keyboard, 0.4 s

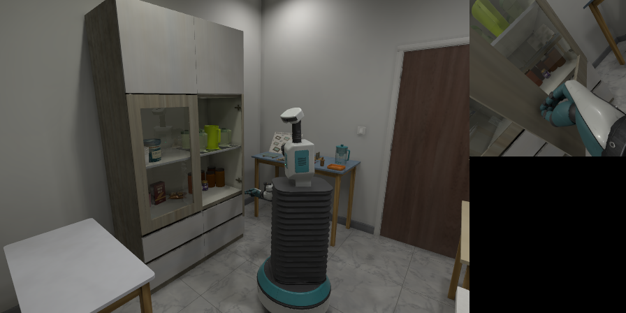R 89 790 1999, -99 16 -4, -4 0 100, 0, tips 15 42 124, 23 50 125, 6 50 125, -10 41 60, -21 40 55. Base. Camera 1558, 0 23 97, 100 1 0

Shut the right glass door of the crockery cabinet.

> a67 w4 l2
